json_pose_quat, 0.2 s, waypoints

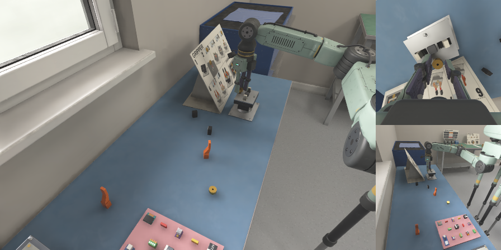R 655 -351 114, 0 0 -100, 33 94 0, 30. Base. Camera 405 480 627, 41 -63 -66, -85 -53 -2
{"arm": {"position": [0.655, -0.351, 0.114], "rotation": [0.002, -0.168, -0.986, 0.000], "gripper": 0.030}, "base": [0.000, 0.000, 0.000]}

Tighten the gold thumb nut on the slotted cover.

{"arm": {"rotation": [0.003, -0.102, -0.995, 0.001]}}
